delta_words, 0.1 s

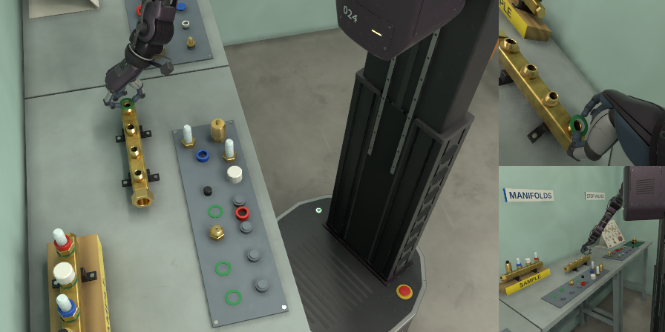R -278 1043 950, 0 100 0, -90 0 -44, 17, tips 14 19 91, 15 59 92, 5 38 53, -8 36 47, -19 35 43. Base. Camera 1123, 0 80 60, 100 0 0

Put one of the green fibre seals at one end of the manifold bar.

R down 8 cw 12 close 15t502518493i502483492m500500500r500500500l500500500
